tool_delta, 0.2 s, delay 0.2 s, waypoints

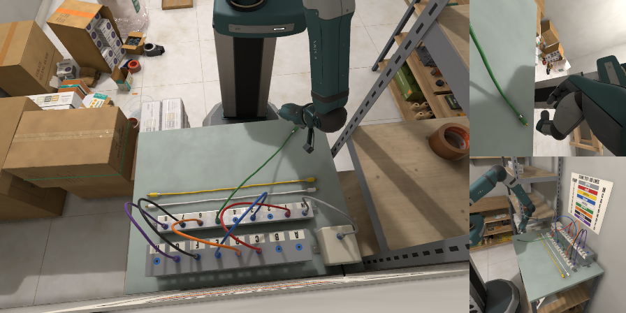R 175 725 481, 27 91 30, -79 3 62, 8, tips 17 30 107, 18 64 108, 6 44 74. Base. Camera 827, -3 90 44, 100 3 0

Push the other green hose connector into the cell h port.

R498498562491499498501t500500500i500501500m500499499 B500500500
